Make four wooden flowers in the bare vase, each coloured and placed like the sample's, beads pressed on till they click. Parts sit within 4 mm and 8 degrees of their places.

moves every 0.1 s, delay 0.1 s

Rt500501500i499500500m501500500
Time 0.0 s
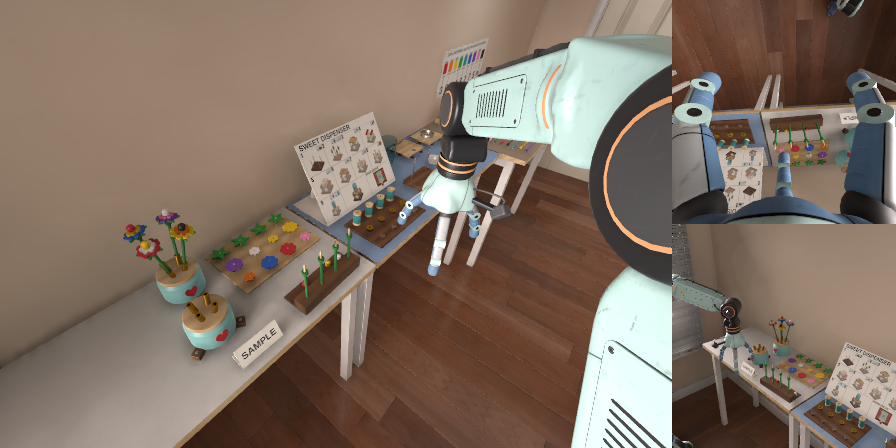C540 R549604362500600500402500478142t500418647i571541647m429541647e548518278 E487540

Rt500512500i490494500m510494500
R500498500
Rt500511500i491495500m509495500
Rt500507499i491495499m509495499
Rt500506500i491495500m509495500
Rt500505500i491495500m509495500
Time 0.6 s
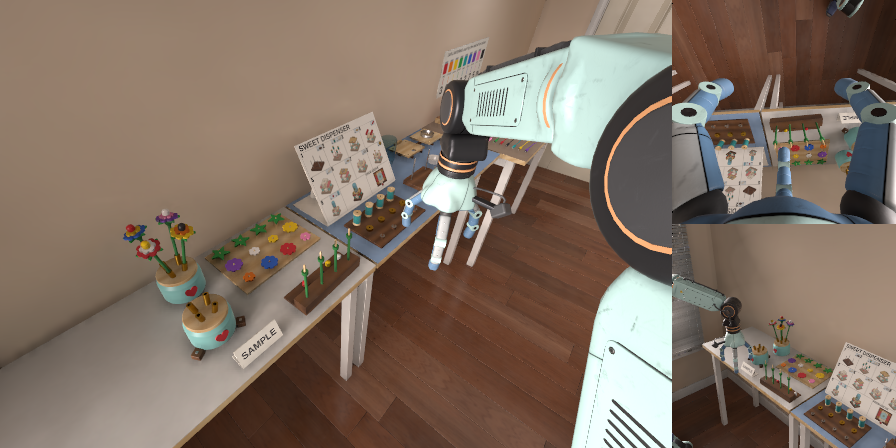C540 R549604362500600500402500478120t500432647i559534647m441534647e548518278 E487540

Rt500506500i490494500m510494500
Rt500507500i490494500m510494500
Rt500508500i490494500m510494500
Rt500508500i490494500m510494500 B502499502
Rt500508500i490494500m510494500 B508497508
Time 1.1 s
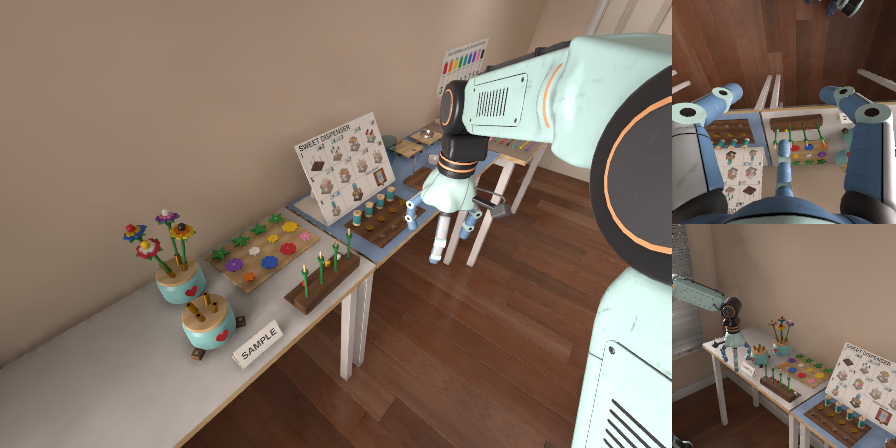C540 R549604362500600500402500478091t500442647i544526647m456526647e548518278 E487540

Rt500508500i490494500m510494500 B518494518
Rt500508500i489494500m511494500 B528491528
Rt500511500i489494500m511494500 B537488537
Rt500512500i495497500m505497500 B546485546
Rt500512500i495497500m504497500 B552484552
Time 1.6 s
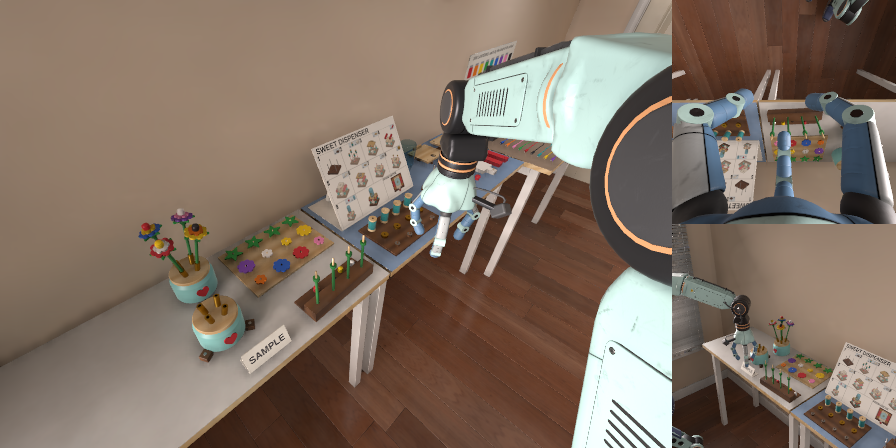C540 R549604362500600501402500478060t500455647i530517647m470517647e548518278 E487540

Rt500512500 B557483557
Rt500505498i491495497m509495497 B560482561
Rt500503500i499500500m501500500 B563481563
Rt500502500 B563481563
Rm497502501 B563481564
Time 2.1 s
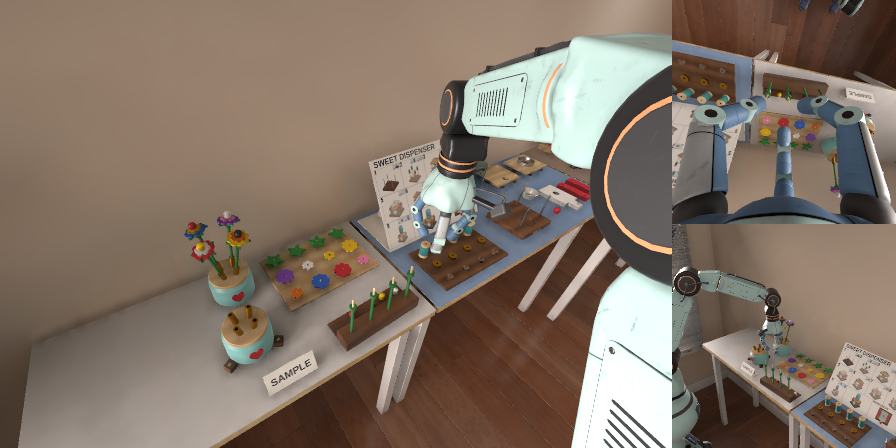C540 R549604362500600500402500478039t500468646i522513646m478513646e548518278 E487540

Rt500502500 B561482561
Ri501500500 B556483556
B550485551
B543487544
B535489536
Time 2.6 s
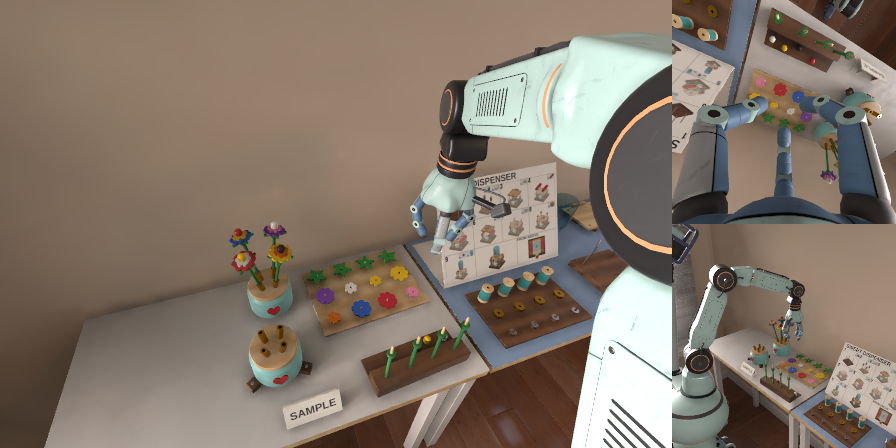C540 R549604362500600500402500478042t500471646i525514647m475514647e547518279 E487540

B526491526
B515494516
B506498506
hold
hold
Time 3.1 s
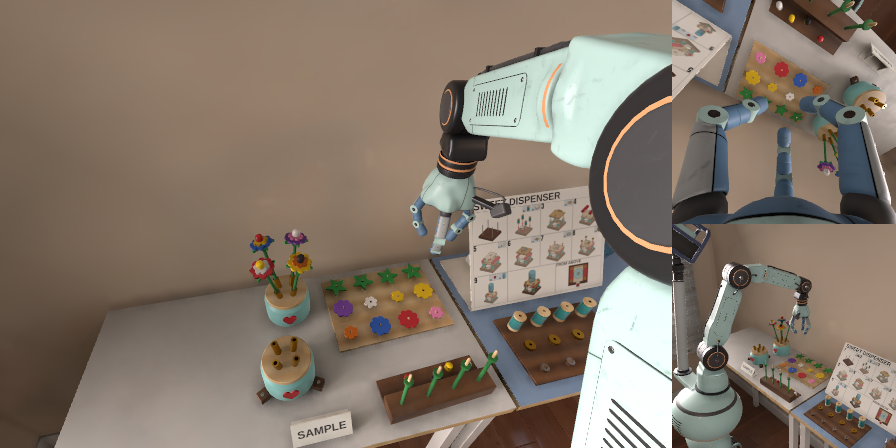C540 R549604362500600500402500478042t500471646i525514647m475514647e548518277 E487540

hold
hold
hold
hold
E499501
E495510
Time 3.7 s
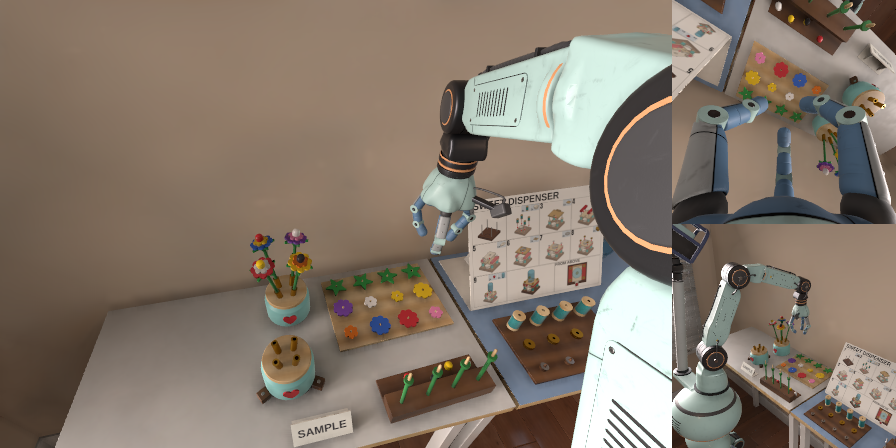C540 R549604362500600500402500478042t500471646i525514647m475514647e548518278 E487540

E489522
E487526
hold
hold
hold
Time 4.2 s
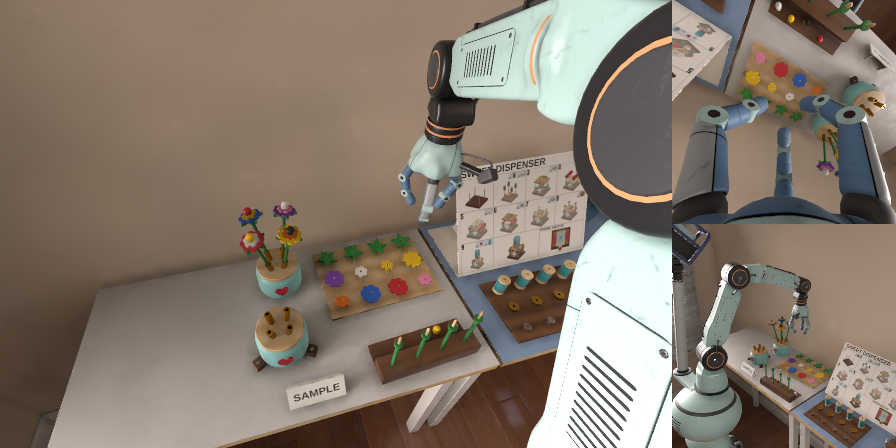C545 R543602365500600500404500474042t500471646i525514647m475514647e545516281 E484545

hold
hold
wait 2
R498497492500502500500
R495496482500504500500
R492505469500507500500
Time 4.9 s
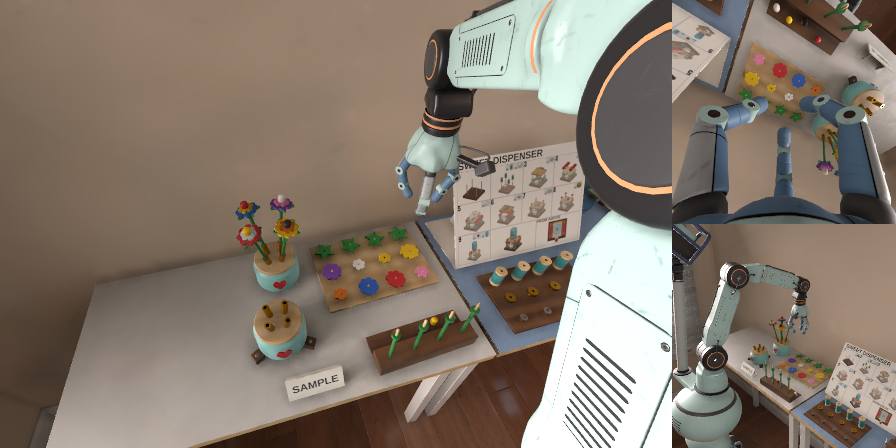C546 R541601361500600500403500476042t500471646i525514647m475514647e545514277 E484546

R490516461500510500500
R490522458500513500500
R490525459499514500500
R490528460499515500500
R490529461500516500500
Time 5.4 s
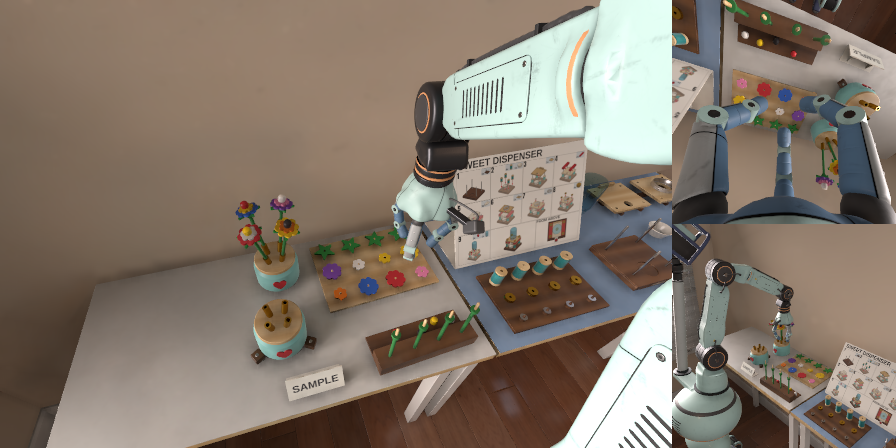C546 R536611342500600500400500497042t500471646i525514647m475514647e545510265 E484546

R490530461500516500500
R490531462499515501500
R491534465499513501500
R492536469500511500500
R495532480500507500500
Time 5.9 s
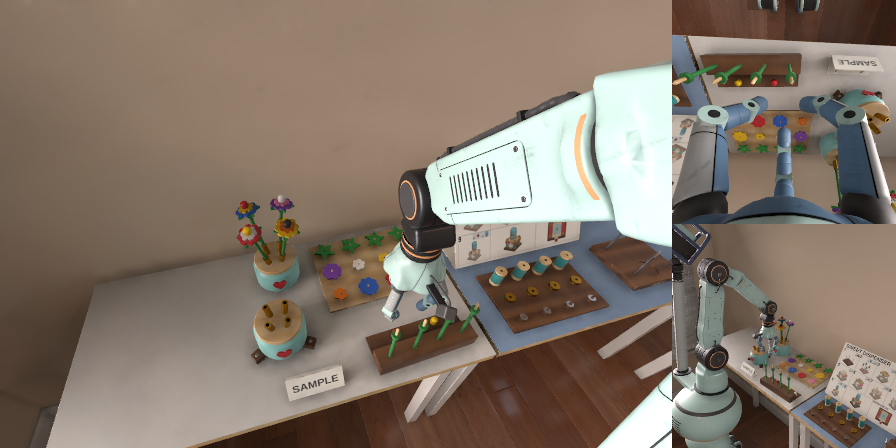C546 R530629321500600500403500524042t500471646i525514647m475514647e546509258 E484546

R498525491
R500514497499501501500
hold
R500500500500500500500
hold
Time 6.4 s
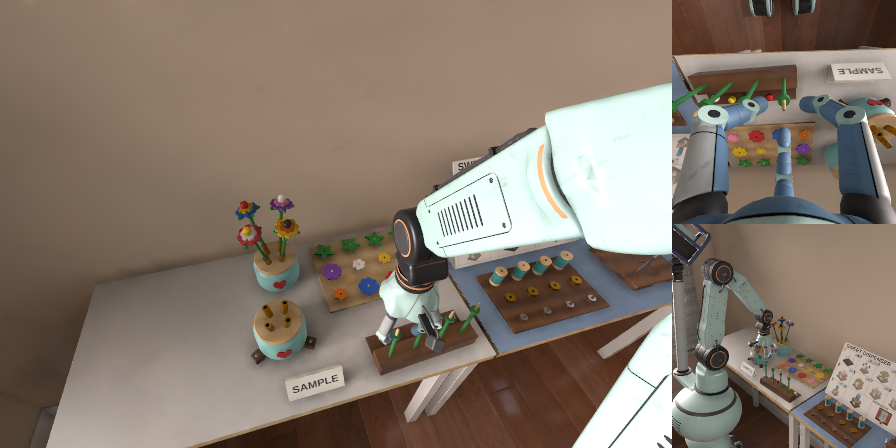C546 R530638317500600500404500529042t500471646i525514647m475514647e544510262 E484546

hold
R500508500t500506500i494497500m505497500
R500515500501500500500t500512500i489494500m510494500
R500518500t500512500i489494500m510494500
R499518501t500509500m508495500
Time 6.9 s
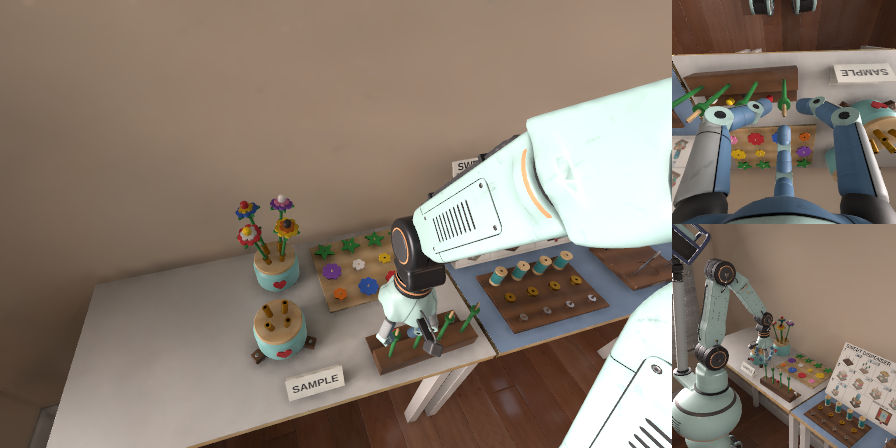C546 R530642318500600501404500529028t500478647i519511647m480511647e544511265 E484546

R500515500t500505498i493496497m507496497
R500511500t500504500i497498500m504498500
Rt500505498i493496497m507496497
R500502499t500511495i486492492m514492493
Rt500515492i479488486m520489487
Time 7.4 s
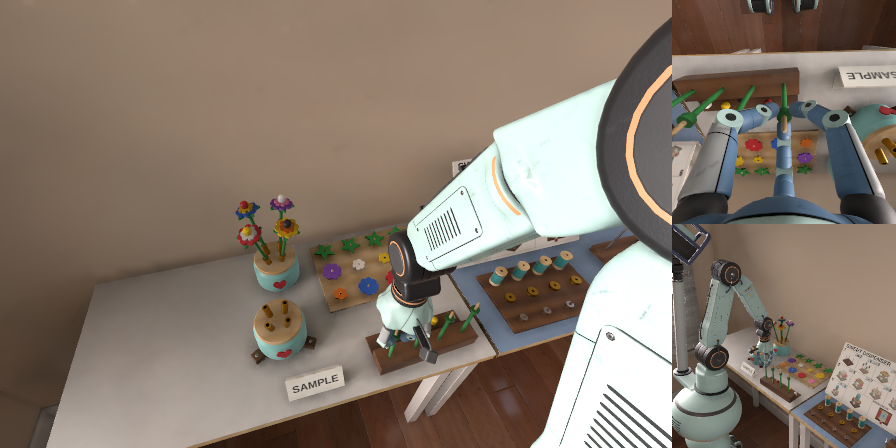C546 R529648318500600501404500529014t500485646i513508647m487508646e542513272 E484546

Rt500513493i482489488m517490489
Rt500512494i483490490m516491490
R500498501i484491490
R500491500
R500482500
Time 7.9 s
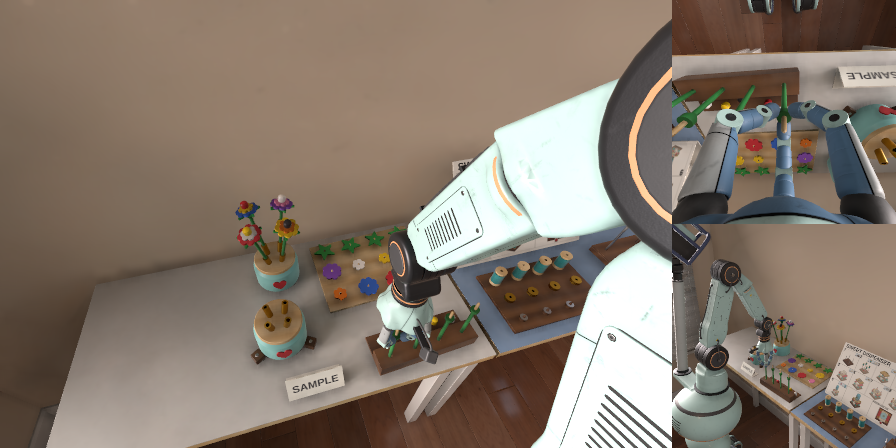C546 R529648318500600501404500529012t500486646i512507646m488507646e542512271 E484546

R500474500
R497469501
R483468505499500499500
R468470510498500498500
R458474514498500497500
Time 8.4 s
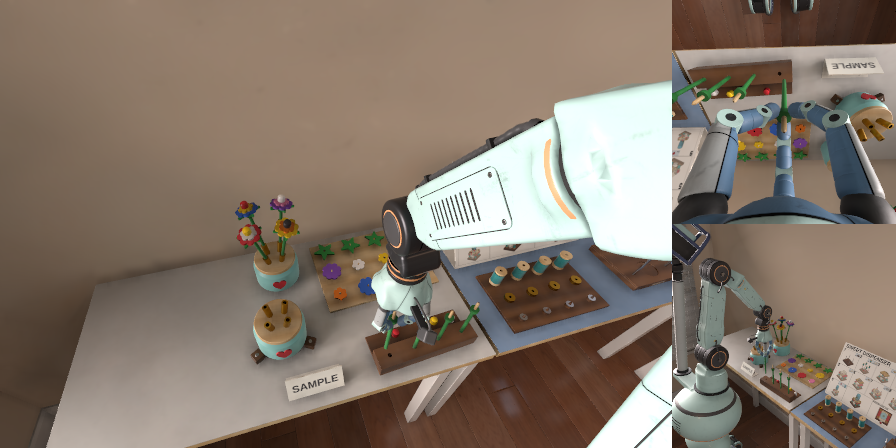C546 R522631320501600500404501529012t500486646i512507646m488507646e544509260 E484546

R453478516497500496500
R452481515497500496500
R451483516497500497500
R450484516497500497500
R450485516497500496500
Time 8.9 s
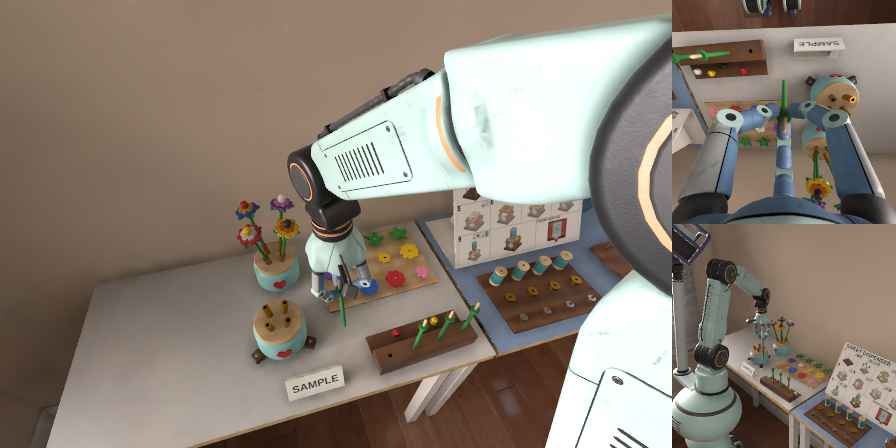C546 R499621327508600496405509529012t500486646i512507646m488507646e538512268 E484546

R450486516498500496500
R450488516498500496500
R450489516497500497500
R449490517497500497500
R448493517498500497500
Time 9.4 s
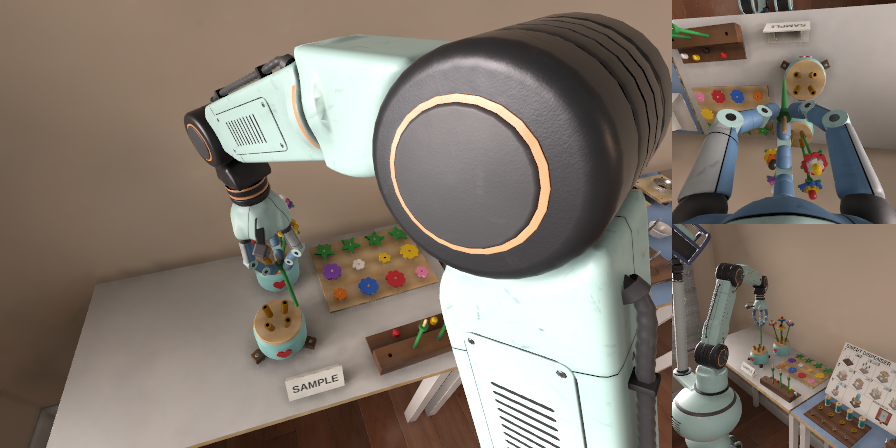C546 R472613336517598490406519528012t500486646i512507646m488507646e521521282 E484546

R451497515499500498500
R466507510499500499500
R482515505
R494511503500500500500
R499504501
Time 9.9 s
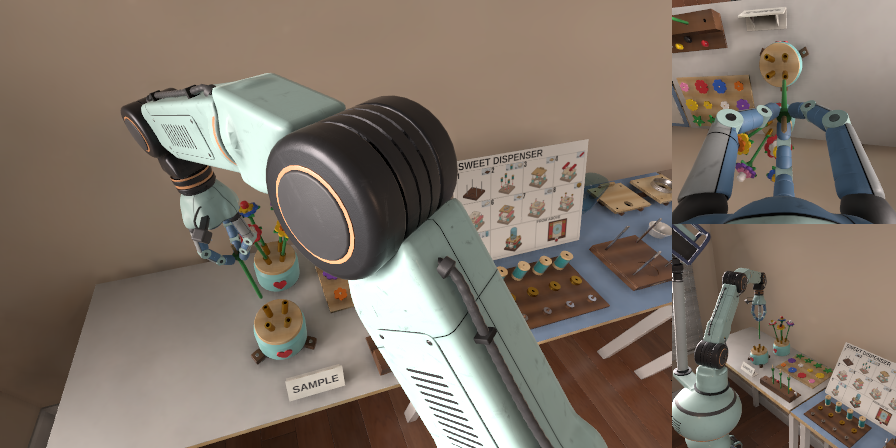C546 R453615341520597488407523528012t500486646i512507646m488507646e504535292 E484546

R500501500
Rt500511494m515492491
R500502500
R502510498
R503518497
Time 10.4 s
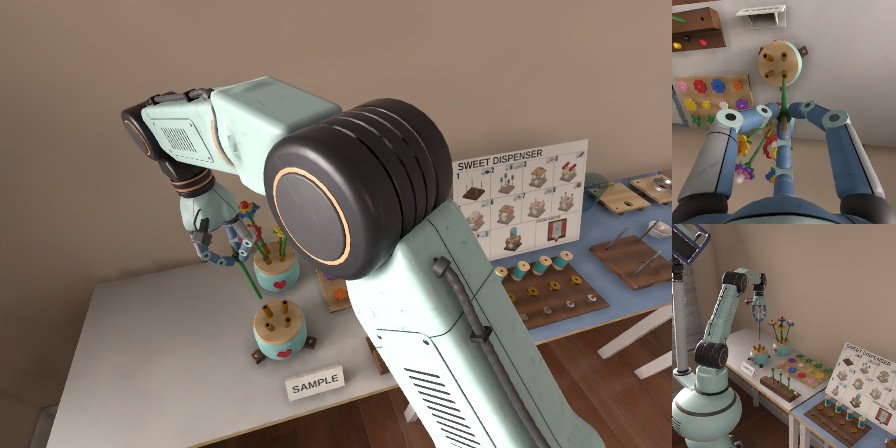C546 R453616341520597488407523528012t500486646i512507646m488507646e504536292 E484546

R502517497t500512494i483490490m516492490
R502513498
R503512498
R503513499
R503514499
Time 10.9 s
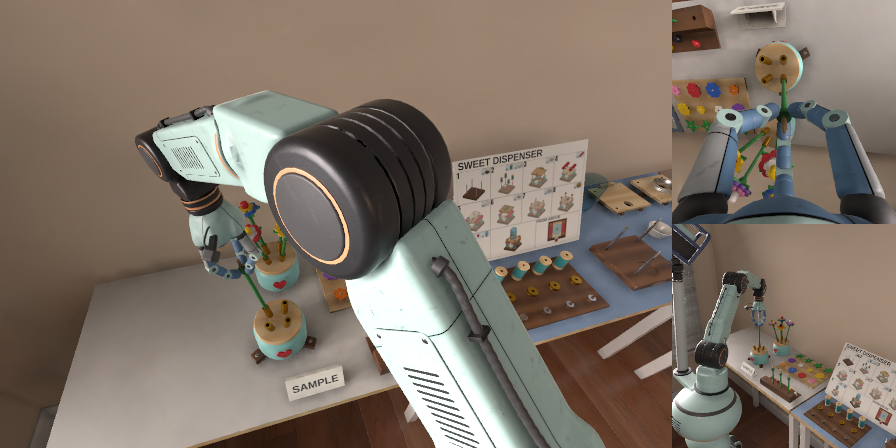C546 R455625340520597488407523528012t500486646i512507646m488507646e503536292 E484546

R503513498
R502508498
R500503500
hold
hold
R500500500t500509495i487492492m512493493
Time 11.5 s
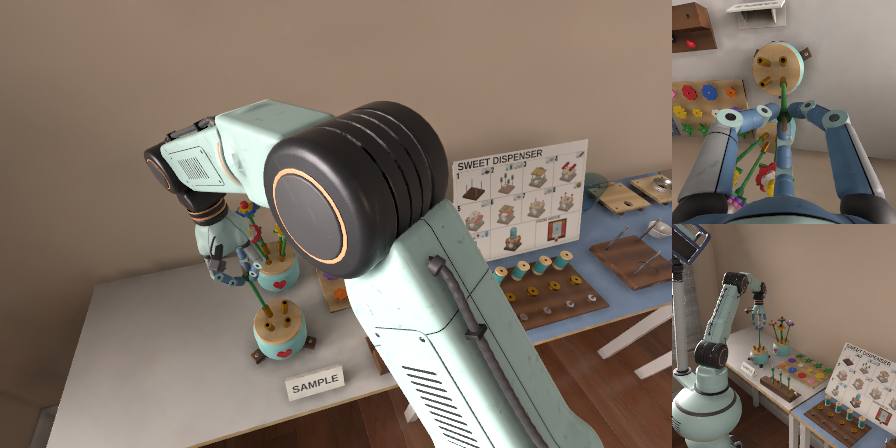C546 R456629340520597488407523528012t500486646i512507646m488507646e503537293 E484546

R500499500t500503499i495497498m504498498
Rt500499500i501501500m499501500
R500498500t500497500i503502500m498502500
R497487502t500495500i504502500m496502500
R498476502t500486500i512507500m488507500
R511470500501500500500t500488500m489506500
R528471497501500501500t500492500i508505500
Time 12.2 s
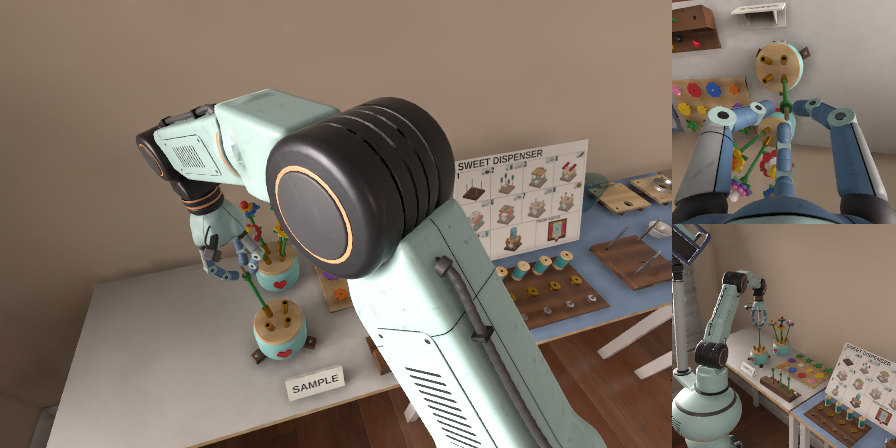C546 R456622340520597488407523528030t500476646i520511646m480511646e504536292 E484546

R542481493501500502500
R551493490501500503500t500500501m499501501
R554501489502500503500
R553504489502500503500
R553506489502500503500
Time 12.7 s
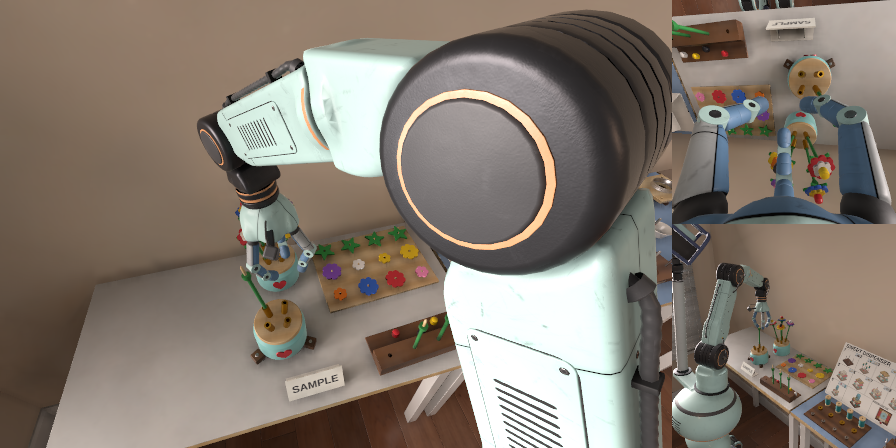C546 R480616336515599492406517528042t500471647i525515646m474515647e522521282 E484546

R552507490502500503500
R552509489502500504500
R552510489502500504500
R552511489502500503500
R551512489502500503500
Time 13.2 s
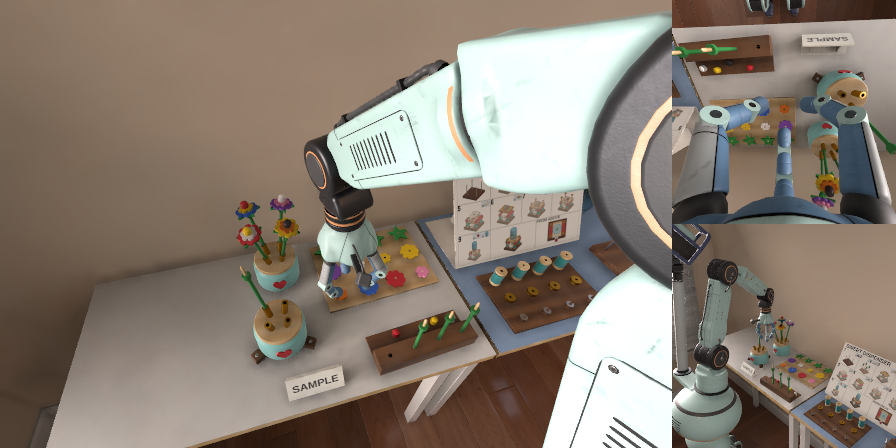C546 R509621330507600496405508529042t500471647i525515646m475515647e538512269 E484546

R551514489502500503500
R551515489502500502500
R551518489502500502500
R547520490501500502500
R533523493
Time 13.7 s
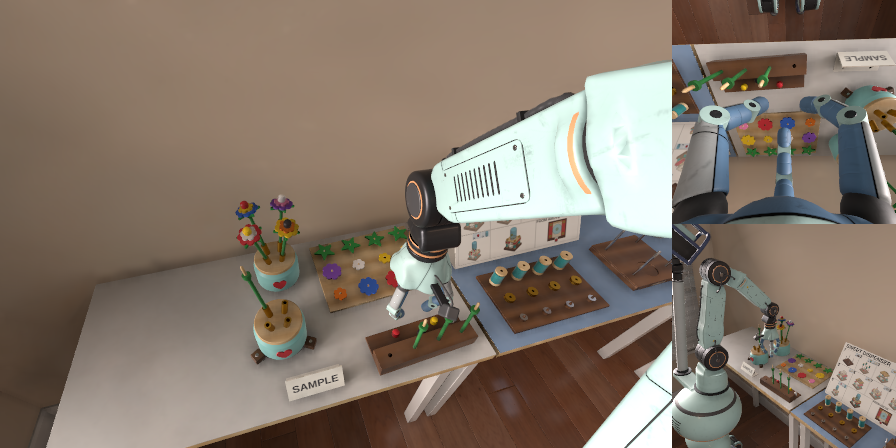C546 R536630324500600500404500529042t500471647i525515646m475515647e545509260 E484546

R518523497501500500500
R507514499
R502504500500500499500
hold
hold
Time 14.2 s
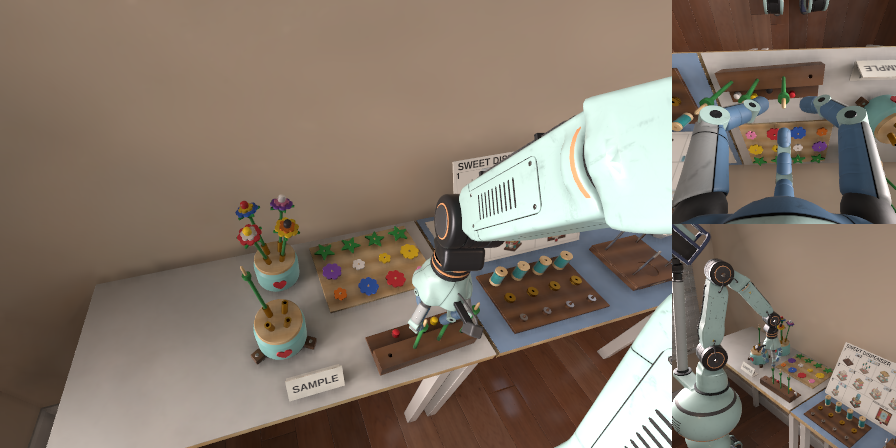C546 R544637322500600500404500529042t500471647i525515646m475515647e546510264 E484546

R500509500t500513500i490494500m511494500
R500517500
R500520500t500513499i490494500m511493499
R500520500i496497500m506496499
R500516500t500503500i496498500m504497500
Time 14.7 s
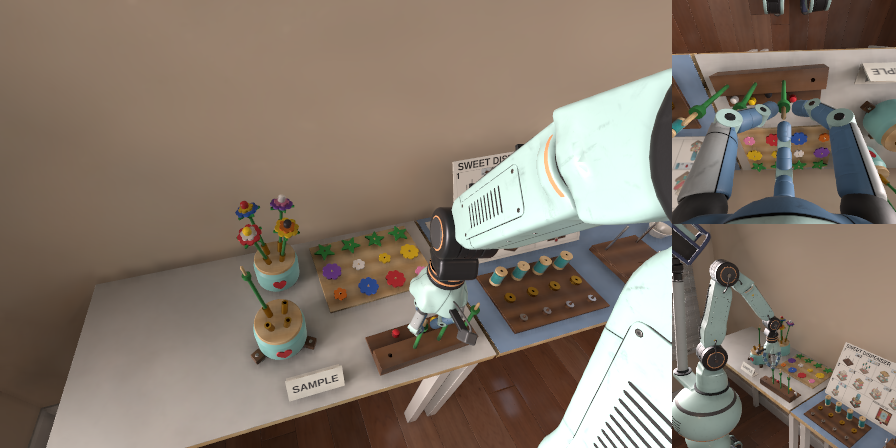C546 R544644322500600500404500529018t500485647i516509647m485509647e545512269 E484546

R500511500t500502499i497499499m503499499
R500506500t500506497i491495496m508495496
Rt500511494i486492491m514492491
hold
Ri487492492
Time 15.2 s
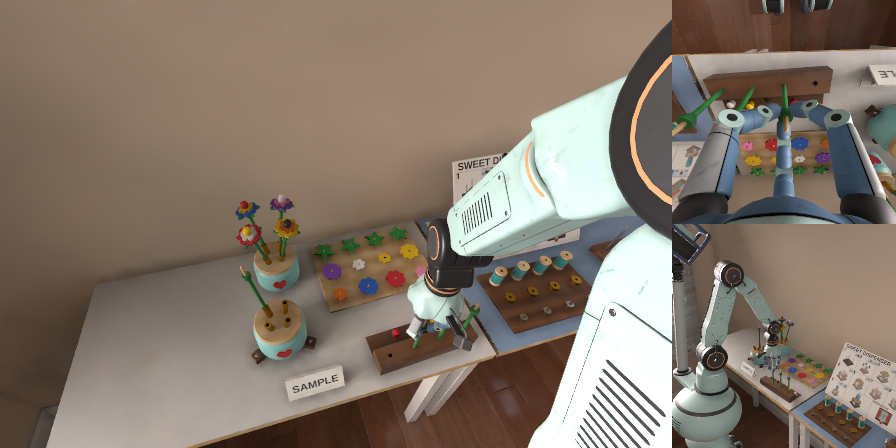C546 R544648322500600500404500529012t500487646i514508646m487507646e545513274 E484546

Rt500511495i486491492m515492492
R500498500t500512494i484490491m516492491
R500490500t500513494
R500480500
R499472499t500512494
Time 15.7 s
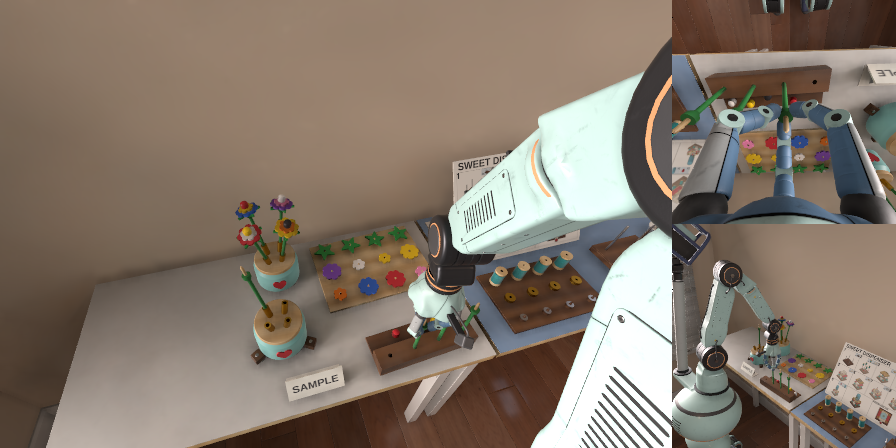C546 R544645322500600500404500529012t500488646i514508646m488507646e545513272 E484546

R496468499501500500500
R480468498502500499500t500510495i485491492m514492492
R463471497502500498500
R452474496502500498500i486491492m513492492
R449479495503500499500
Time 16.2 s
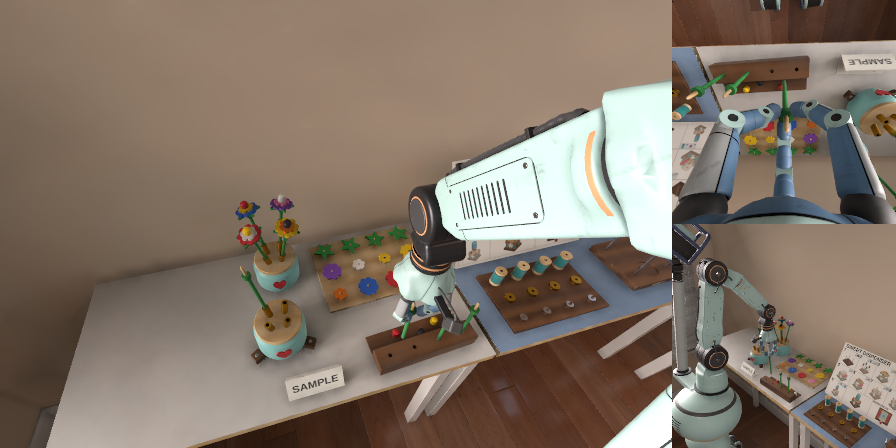C546 R533629321502600504404501529012t500488646i514508646m488507646e546509257 E484546

R447482495504500499500t500509495i487492492m513493493
R447483496504500499500m512493493
R446485496504500498500
R445486495504500498500
R444487495504500499500t500511495i486491492m514493492
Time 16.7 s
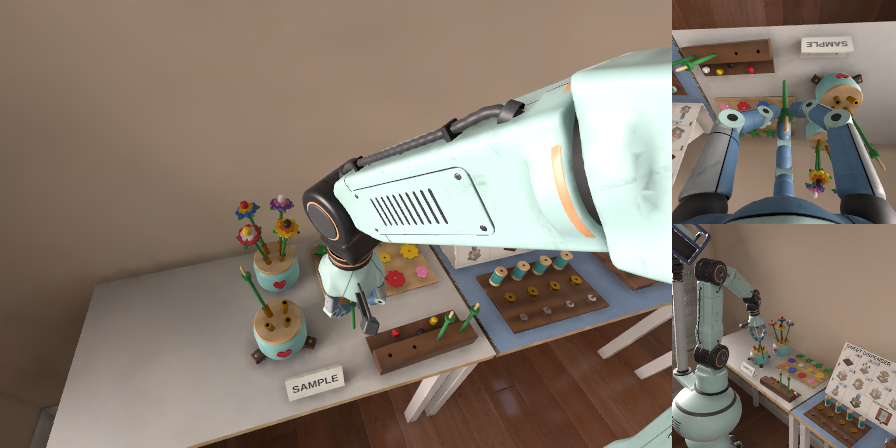C546 R504619319507599512405503530012t500487646i514508646m488507646e546509255 E484546

R444488495504500499500
R444489496504500498500
R444491496504500498500
R444494497503499499500
R447497498502499499500
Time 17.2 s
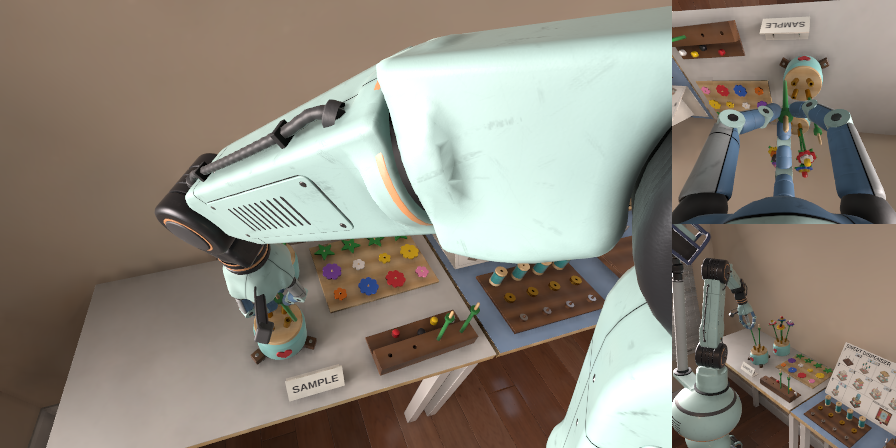C546 R474613317511597519405505530012t500487646i514508646m488507646e534511263 E484546

R461506500502500500500
R478514502t500510495i487492493m513493493
R492511502
hold
hold
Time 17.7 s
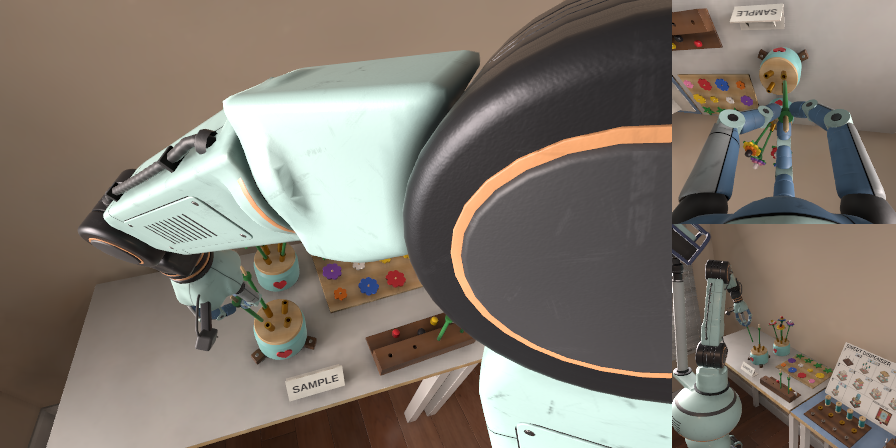C546 R459616317512597521405505530012t500487646i514508646m488507646e521516269 E484546

hold
R502509502
R504518504499500500500
R504517504i488492493m512493493
R502512503
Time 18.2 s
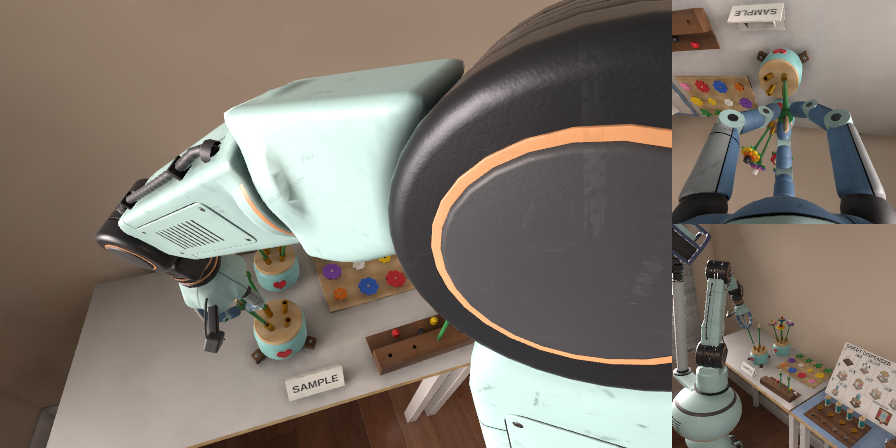C546 R460621318512597521405505530012t500487646i514508646m488507646e520517270 E484546

R502511502
R502513503
R501514503
R501514503
R501508502
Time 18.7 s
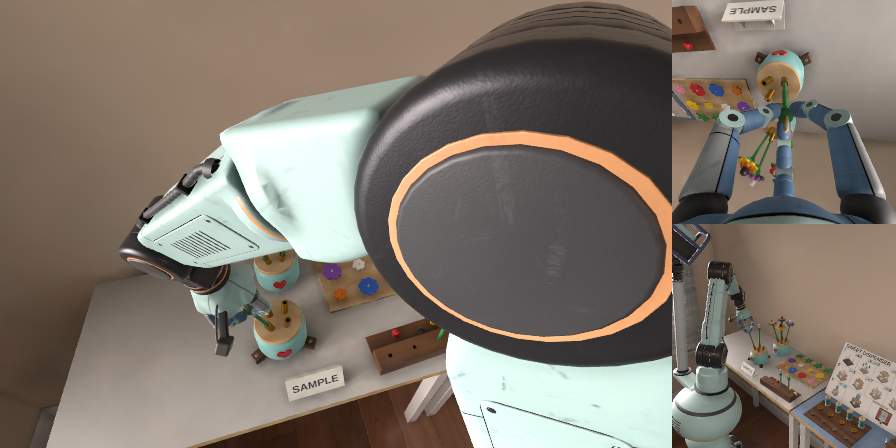C546 R461628320512597520405505530012t500487646i514508646m488507646e517518272 E484546

R501502501
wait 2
Rt500508496i491494495m509495495
R500499500t500503499i497498499m503498499
Rt500499500i501500500m499501500
R499498499t500497500i503501500m497501500
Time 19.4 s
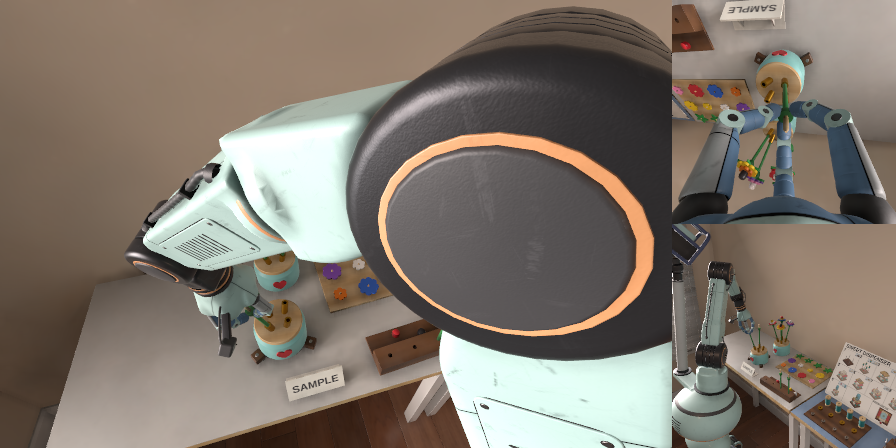C546 R461629320512597521405505530014t500487646i515508646m487507646e517519273 E484546

R498489498t500495500i504502500m496502500
R500479495t500484500i512507500m488507500
R514477491499500500500t500486500i509506500m490506500
R531481489498500500500t500490500i506504500
R543489493498500501500
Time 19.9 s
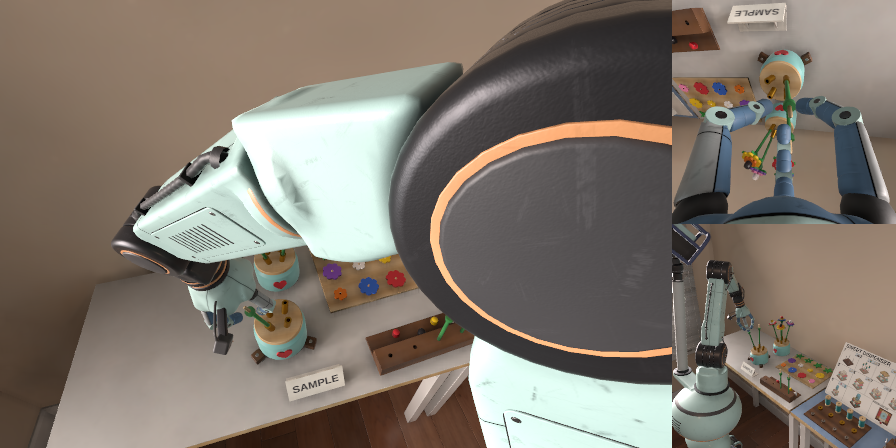C546 R464622318512597520405505530036t500474646i523513646m478512646e522516269 E484546

R549496498497500501500
R551501500496500501500
R551503502497500501500
R551504503497501501500
R552505504496501501500
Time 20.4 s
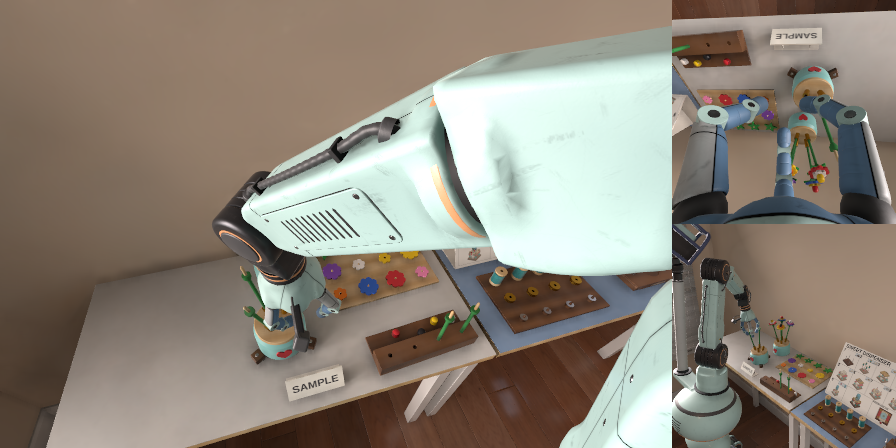C546 R489619316508598515404504529041t500471646i525514646m475514646e540510261 E484546

R551505504496500502500
R550506505497500502500
R550507505497500501500
R550508506496500501500
R550508507496500501500
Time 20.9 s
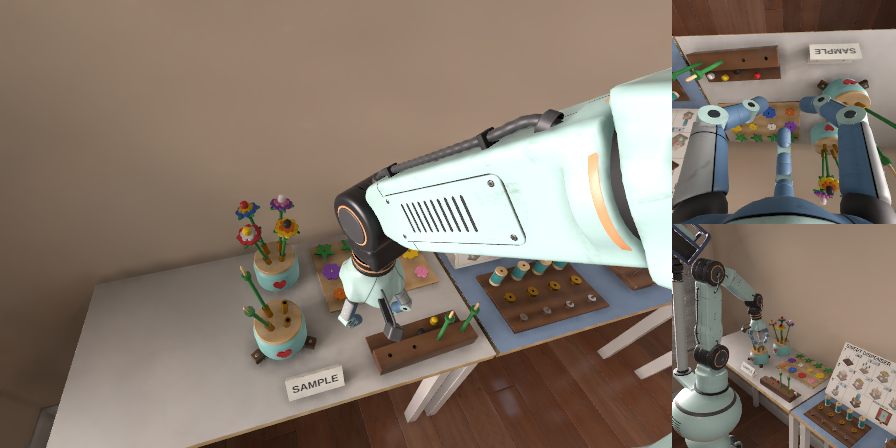C546 R517623318504600509404501529042t500471646i525514646m475514646e548508252 E484546

R550509508497500501500
R550511508497500500500
R549512509497500500500
R548514512498500500500
R545517513498500500500
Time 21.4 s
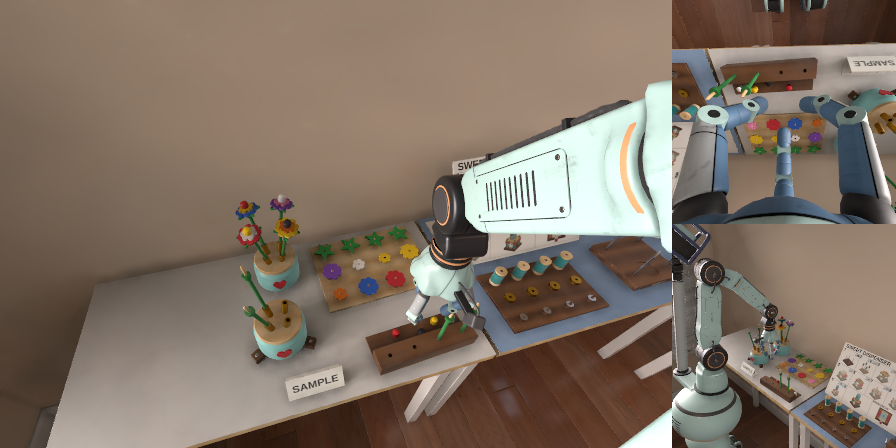C546 R547629323500600502404499529042t500471646i525514646m475514646e546509258 E484546

R531520511
R515520508
R505513505500500499500
hold
hold
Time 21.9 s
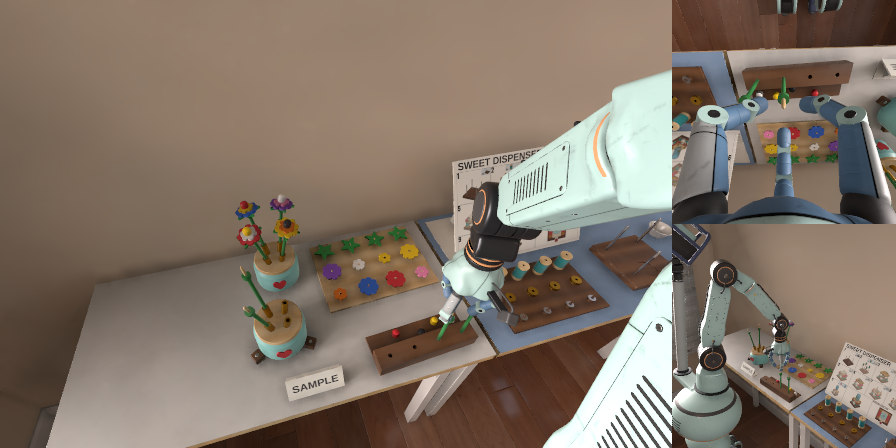C546 R558637327500600500404500529042t500471646i525514646m475514646e548511268 E484546

hold
R499508499t500511500i490494500m509495500
R499517499501500500500
R500521500t500512500i490494500m509495500
R500520500t500501500i498499500m502499500
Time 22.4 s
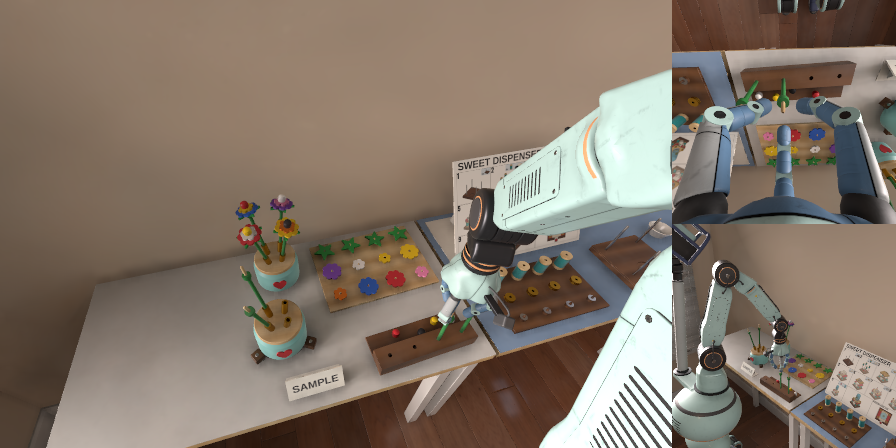C546 R558641327500600501404500529028t500478647i519511647m480511646e548512271 E484546

R500516500t500505498i493496497m506496497
R500511500t500504500i496498500m503498500
R500506500t500504501
Rt500499500i499500500m501500500
Rt500506496i490494494m510495494
